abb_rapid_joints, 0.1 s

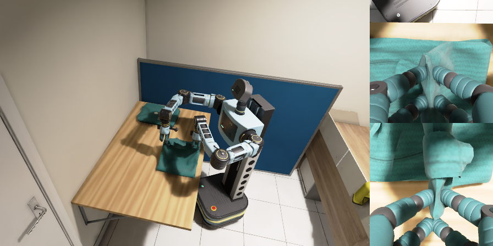R joints 94 30 -86 82 93 -95 -6, 532 -121 173, 1 2 -100, 52 86 2, 2, tips 19 -3 130, 19 16 131, -19 6 132, -19 -3 132. L joints 92 18 -82 114 -86 98 155, 341 -5 173, 1 2 -100, 51 86 2, 2, tips 19 8 131, 19 -11 131, -19 -10 131, -19 10 131. Torso joints 635. Base. Camera 879 982 1259, -32 -72 -62, -94 35 8
T_ROB_R: MoveAbsJ [93.8,29.9,-86.3,82.5,92.6,-94.6,-6.1], vmax, fine, tool0;
T_ROB_R: g_MoveTo 2.4;
T_ROB_R: Set_thumb [18.5,-2.9,130.0];
T_ROB_R: Set_index [18.6,15.7,130.7];
T_ROB_R: Set_middle [-18.6,5.6,132.0];
T_ROB_R: Set_ring [-18.6,-3.4,132.1];
T_ROB_L: MoveAbsJ [91.9,17.8,-82.2,113.6,-85.7,98.2,155.3], vmax, fine, tool0;
T_ROB_L: g_MoveTo 2.4;
T_ROB_L: Set_thumb [18.7,7.5,130.7];
T_ROB_L: Set_index [18.6,-11.1,131.0];
T_ROB_L: Set_middle [-18.6,-9.9,131.2];
T_ROB_L: Set_ring [-18.6,9.7,131.3];
Set_torso [634.7];
Set_base [0.0,0.0,0.0];

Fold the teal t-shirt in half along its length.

T_ROB_R: MoveAbsJ [91.9,34.9,-86.2,87.9,91.6,-92.0,-5.7], vmax, fine, tool0;
T_ROB_R: g_MoveTo 0.0;
T_ROB_R: Set_thumb [18.5,24.6,110.4];
T_ROB_R: Set_index [18.6,-26.9,100.1];
T_ROB_R: Set_middle [-18.6,-36.3,94.9];
T_ROB_R: Set_ring [-18.6,38.4,93.2];
T_ROB_L: MoveAbsJ [91.3,14.0,-84.5,112.8,-87.8,97.6,158.0], vmax, fine, tool0;
T_ROB_L: g_MoveTo 0.0;
T_ROB_L: Set_thumb [18.8,-22.3,110.8];
T_ROB_L: Set_index [18.6,31.5,96.6];
T_ROB_L: Set_middle [-18.6,32.7,95.8];
T_ROB_L: Set_ring [-18.6,-33.4,95.9];
Set_base [0.0,0.1,0.0];
